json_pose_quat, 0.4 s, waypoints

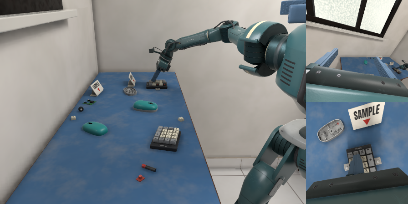R 131 -798 44, 41 -24 -88, -50 -86 0, 0. L 428 97 432, 62 -78 -7, -78 -62 3, 110. Base. Camera 782 311 444, -46 -80 -38, -86 51 0
{"right": {"position": [0.131, -0.798, 0.044], "rotation": [0.065, 0.937, -0.252, 0.234], "gripper": 0.000}, "left": {"position": [0.428, 0.097, 0.432], "rotation": [0.308, 0.664, -0.307, 0.609], "gripper": 0.110}, "base": [0.000, 0.000, 0.000]}

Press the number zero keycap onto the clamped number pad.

{"right": {"position": [0.136, -0.796, 0.056], "gripper": 0.036}, "left": {"position": [0.428, 0.096, 0.431]}}
